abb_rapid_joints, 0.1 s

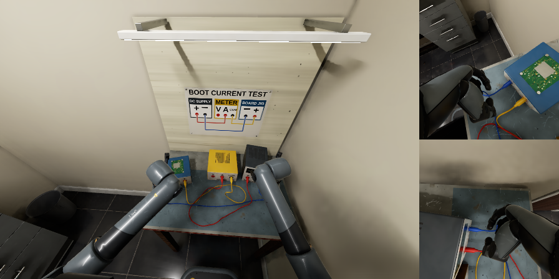R joints 3 12 -16 106 5 -100 145, 512 -227 99, 46 41 -79, -40 -70 -60, 8, tips 17 30 108, 25 64 109, 6 44 75, -13 40 66. L joints -1 31 -30 121 13 -103 142, 446 211 112, 26 -42 -87, 14 -87 47, 8, tips 17 -29 108, 25 -63 109, 6 -44 75, -13 -40 66. Torso joints 783. Base. Camera 133 6 743, 73 5 -69, 7 -100 0
T_ROB_R: MoveAbsJ [2.9,12.0,-16.0,106.2,5.3,-100.0,145.0], vmax, fine, tool0;
T_ROB_R: g_MoveTo 7.6;
T_ROB_R: Set_thumb [17.1,29.6,107.7];
T_ROB_R: Set_index [25.5,63.6,109.2];
T_ROB_R: Set_middle [5.6,43.8,74.8];
T_ROB_R: Set_ring [-13.1,40.0,66.5];
T_ROB_L: MoveAbsJ [-1.0,31.0,-30.4,120.8,13.2,-103.1,142.4], vmax, fine, tool0;
T_ROB_L: g_MoveTo 8.0;
T_ROB_L: Set_thumb [17.1,-29.2,107.7];
T_ROB_L: Set_index [25.4,-63.3,108.9];
T_ROB_L: Set_middle [5.6,-44.1,74.7];
T_ROB_L: Set_ring [-13.1,-40.1,66.3];
Set_torso [783.1];
Set_base [0.0,0.0,0.0];

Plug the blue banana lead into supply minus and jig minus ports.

T_ROB_R: MoveAbsJ [-2.5,12.9,-18.2,113.2,2.5,-98.1,146.5], vmax, fine, tool0;
T_ROB_R: g_MoveTo 7.5;
T_ROB_R: Set_thumb [16.7,28.8,107.6];
T_ROB_R: Set_index [25.5,63.8,109.0];
T_ROB_R: Set_middle [5.6,43.6,74.7];
T_ROB_R: Set_ring [-13.2,40.4,66.2];
T_ROB_L: MoveAbsJ [-5.1,36.5,-34.2,128.9,9.6,-100.9,136.7], vmax, fine, tool0;
T_ROB_L: g_MoveTo 8.2;
T_ROB_L: Set_thumb [17.3,-29.2,107.7];
T_ROB_L: Set_index [25.3,-63.7,108.9];
T_ROB_L: Set_middle [5.6,-44.2,74.1];
T_ROB_L: Set_ring [-13.4,-40.8,65.7];
